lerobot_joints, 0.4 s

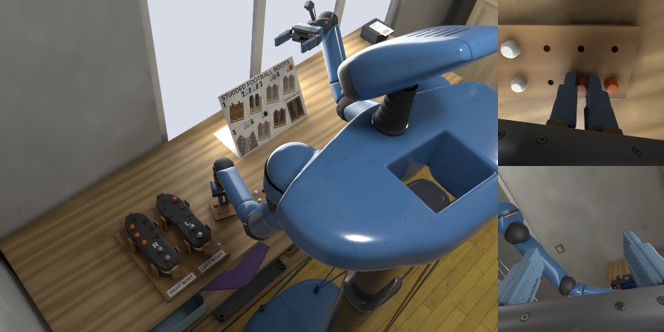R joints 17 47 80 117 -110 148, 565 -167 1445, -26 96 13, 93 29 -24, 94. L joints -11 16 67 0 -83 -11, 514 129 833, 0 0 -100, 39 92 0, 15. Torso joints 809. Base. Camera -356 683 2388, 49 -38 -79, -57 -82 4
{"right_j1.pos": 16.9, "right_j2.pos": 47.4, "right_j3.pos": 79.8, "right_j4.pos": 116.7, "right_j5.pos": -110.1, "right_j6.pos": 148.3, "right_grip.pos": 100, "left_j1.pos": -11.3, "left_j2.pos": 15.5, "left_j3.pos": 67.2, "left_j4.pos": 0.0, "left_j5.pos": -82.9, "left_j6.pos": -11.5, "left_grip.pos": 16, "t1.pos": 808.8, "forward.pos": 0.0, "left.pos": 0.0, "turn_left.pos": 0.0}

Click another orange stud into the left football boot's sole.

{"right_j1.pos": 16.8, "right_j2.pos": 47.4, "right_j3.pos": 79.9, "right_j4.pos": 116.7, "right_j5.pos": -110.1, "right_j6.pos": 148.3, "right_grip.pos": 100, "left_j1.pos": -9.8, "left_j2.pos": 14.2, "left_j3.pos": 76.0, "left_j4.pos": 0.0, "left_j5.pos": -90.2, "left_j6.pos": -11.0, "left_grip.pos": 0, "t1.pos": 808.9, "forward.pos": 0.0, "left.pos": 0.0, "turn_left.pos": 0.0}
